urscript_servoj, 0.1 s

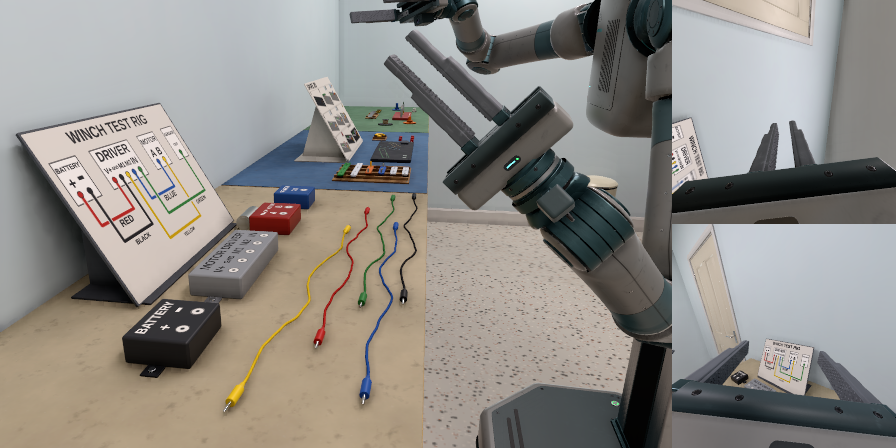R joints 69 58 -52 140 38 -45 -111, 593 -118 1266, 75 66 -7, 63 -73 -25, 128. L joints -2 13 54 121 -57 37 17, 455 557 1178, 74 -4 67, -66 11 74, 21. Torso joints 716. Camera 410 1128 1187, 20 -93 -32, -98 -21 0
servoj([1.1991, 1.0143, -0.9041, 2.4394, 0.6622, -0.7818, -1.9409]) # right
rq_move(0) # right
servoj([-0.0394, 0.2231, 0.9402, 2.1096, -0.9975, 0.6543, 0.3019]) # left
rq_move(213) # left
set_torso([0.716])

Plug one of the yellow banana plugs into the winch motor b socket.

servoj([1.1982, 1.0147, -0.9037, 2.4399, 0.6616, -0.7810, -1.9407]) # right
servoj([-0.0161, 0.2626, 0.7454, 2.0726, -0.9190, 0.3137, 0.7057]) # left
